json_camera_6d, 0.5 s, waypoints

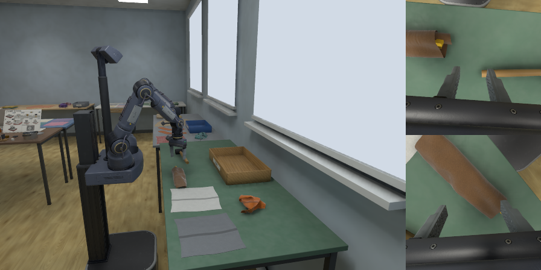R -162 139 1602, 0 96 26, -87 -13 48, 84. L -199 52 1789, 0 97 25, -17 -24 95, 41. Base. Camera 688, 0 -97 -25
{"right": {"position": [-0.162, 0.139, 1.602], "rotation": [-0.494, 0.231, -0.838, -0.869, -0.130, 0.477], "gripper": 0.084}, "left": {"position": [-0.199, 0.052, 1.789], "rotation": [-0.985, 0.039, -0.169, -0.173, -0.242, 0.955], "gripper": 0.041}, "base": [0.000, 0.000, 0.000]}

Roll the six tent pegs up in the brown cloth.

{"right": {"position": [-0.161, 0.160, 1.610], "rotation": [-0.151, 0.325, -0.933, -0.989, -0.049, 0.143], "gripper": 0.096}, "left": {"position": [-0.199, 0.052, 1.789], "rotation": [-0.985, 0.039, -0.170, -0.174, -0.243, 0.954], "gripper": 0.041}, "base": [0.000, 0.000, 0.000]}
